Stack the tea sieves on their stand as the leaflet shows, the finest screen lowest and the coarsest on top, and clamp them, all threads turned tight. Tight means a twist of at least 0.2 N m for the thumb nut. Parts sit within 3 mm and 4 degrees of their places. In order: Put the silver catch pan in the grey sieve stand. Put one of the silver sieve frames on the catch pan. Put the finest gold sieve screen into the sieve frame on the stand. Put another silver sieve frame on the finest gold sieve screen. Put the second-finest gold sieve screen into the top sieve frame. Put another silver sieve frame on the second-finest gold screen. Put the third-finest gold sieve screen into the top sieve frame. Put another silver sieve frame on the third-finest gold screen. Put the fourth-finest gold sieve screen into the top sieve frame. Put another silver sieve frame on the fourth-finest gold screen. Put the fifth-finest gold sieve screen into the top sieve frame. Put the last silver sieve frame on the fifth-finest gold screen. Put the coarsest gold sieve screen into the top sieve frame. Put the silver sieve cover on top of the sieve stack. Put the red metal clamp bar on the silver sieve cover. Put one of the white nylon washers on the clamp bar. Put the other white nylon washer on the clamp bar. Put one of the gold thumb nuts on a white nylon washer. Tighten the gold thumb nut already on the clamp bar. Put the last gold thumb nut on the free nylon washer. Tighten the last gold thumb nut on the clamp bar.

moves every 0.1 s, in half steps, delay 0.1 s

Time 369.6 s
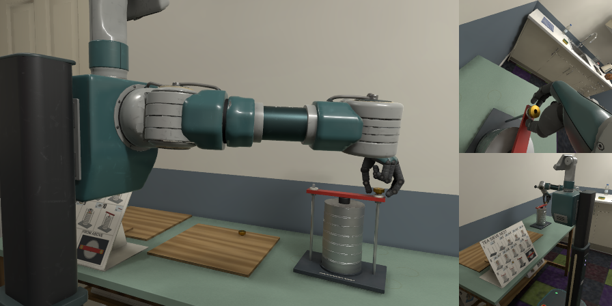C505 R599545453499600500586500449033t515522625i524570625m506571625r490540562l478540556e559504386

R494496499500388497500r500500502
R494498502502386499500r500500502
R494498502502386499500r500500502
R494498499503390498500
R496496498503398498500
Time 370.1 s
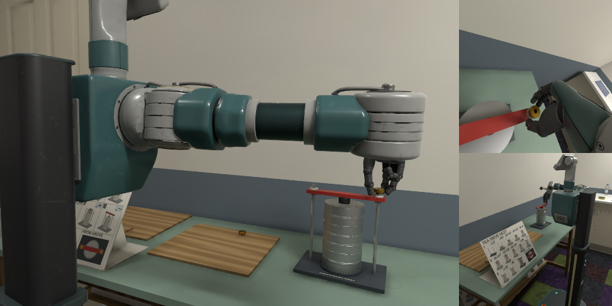C505 R598545453499600499585501553033t515522625i524571626m506571625r490540566l479539559e554502360

R499498498503406498500t500503500i500497500m500498500
R497498500503410498500t500506500i500493500m500495500
R497498500503412498500t500506500
R499498498502410499500t500505500i500493500m500495500
R499500498502406499500t500500499i500493500m500495500
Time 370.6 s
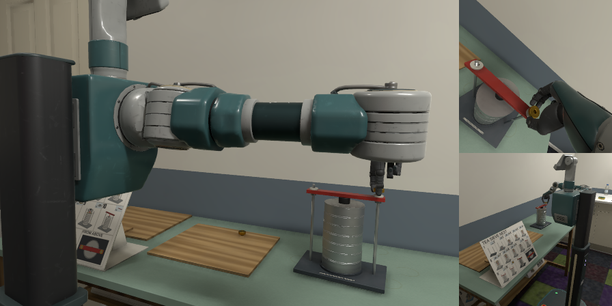C505 R597545453500600499525501597023t515527625i524565626m506566625r490540566l479539559e553502357

R497502500502402499500i500498500m500495500e521504562
R496502498502396499500t500506499i499497499m500499499
R496502498500396497500t500513497i499496498m500498498r500500497l500500498
R496502501500426500500t500517496i499492497m500496497l501500497
R496502501500472500500m500495498r500500497
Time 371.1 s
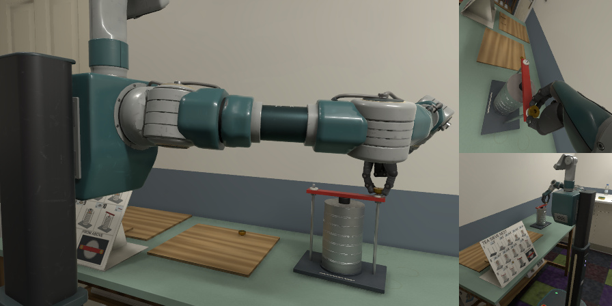C505 R597545453500600501440500580019t516528624i524562626m506563625r490540564l479539558e558504375

R496500501499532498500r500500497l501501497
R498500501497582500500i499494498r500500497
R498498501498604501500t501513497i499495499m500496499r500500497l500500498
R498498501501604502500t502510498i499496499m500496499r500501497l500500498
R497500502503596500500t502511497i499495498l500500498
